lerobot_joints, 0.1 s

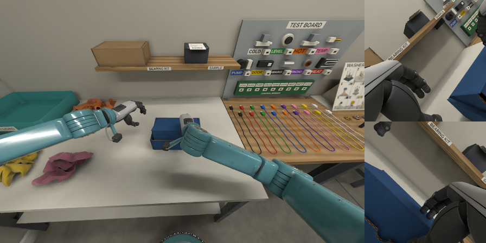R joints 55 14 -65 112 -4 -91 63, 534 -9 917, 36 3 -93, 93 6 36, 49, tips 15 14 125, 21 78 126, 4 78 125. L joints 72 62 -74 119 26 -38 56, 568 190 962, 43 -19 -88, -80 38 -47, 43, tips 15 -18 124, 21 -76 125, 4 -76 125. Torso joints 269. Base. Head 0 44. Camera 165 0 1327, 72 0 -69, 0 -100 0
{"right_j1.pos": 54.9, "right_j2.pos": 14.5, "right_j3.pos": -64.7, "right_j4.pos": 112.3, "right_j5.pos": -3.7, "right_j6.pos": -91.0, "right_j7.pos": 63.4, "right_grip.pos": 51, "right_thumb_x.pos": 15.2, "right_thumb_y.pos": 13.7, "right_thumb_z.pos": 125.1, "right_index_x.pos": 21.4, "right_index_y.pos": 77.6, "right_index_z.pos": 125.8, "right_middle_x.pos": 3.8, "right_middle_y.pos": 77.7, "right_middle_z.pos": 125.0, "left_j1.pos": 72.2, "left_j2.pos": 62.1, "left_j3.pos": -74.5, "left_j4.pos": 119.2, "left_j5.pos": 26.0, "left_j6.pos": -37.8, "left_j7.pos": 55.7, "left_grip.pos": 44, "left_thumb_x.pos": 14.9, "left_thumb_y.pos": -18.5, "left_thumb_z.pos": 124.0, "left_index_x.pos": 20.9, "left_index_y.pos": -76.0, "left_index_z.pos": 125.2, "left_middle_x.pos": 4.4, "left_middle_y.pos": -76.0, "left_middle_z.pos": 124.7, "t1.pos": 268.9, "forward.pos": 0.0, "left.pos": 0.0, "turn_left.pos": 0.0, "pan.pos": 0.0, "tilt.pos": 44.0}

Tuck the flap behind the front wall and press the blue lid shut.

{"right_j1.pos": 55.4, "right_j2.pos": 12.6, "right_j3.pos": -62.4, "right_j4.pos": 111.8, "right_j5.pos": 2.5, "right_j6.pos": -95.5, "right_j7.pos": 61.2, "right_grip.pos": 51, "right_thumb_x.pos": 15.2, "right_thumb_y.pos": 15.6, "right_thumb_z.pos": 124.5, "right_index_x.pos": 21.5, "right_index_y.pos": 77.8, "right_index_z.pos": 125.3, "right_middle_x.pos": 3.9, "right_middle_y.pos": 78.9, "right_middle_z.pos": 125.4, "left_j1.pos": 81.9, "left_j2.pos": 60.2, "left_j3.pos": -79.3, "left_j4.pos": 114.5, "left_j5.pos": 45.2, "left_j6.pos": -41.6, "left_j7.pos": 43.0, "left_grip.pos": 46, "left_thumb_x.pos": 14.8, "left_thumb_y.pos": -17.3, "left_thumb_z.pos": 123.9, "left_index_x.pos": 20.9, "left_index_y.pos": -75.7, "left_index_z.pos": 125.3, "left_middle_x.pos": 4.4, "left_middle_y.pos": -76.2, "left_middle_z.pos": 124.7, "t1.pos": 268.7, "forward.pos": 0.0, "left.pos": 0.0, "turn_left.pos": 0.0, "pan.pos": 0.1, "tilt.pos": 44.0}
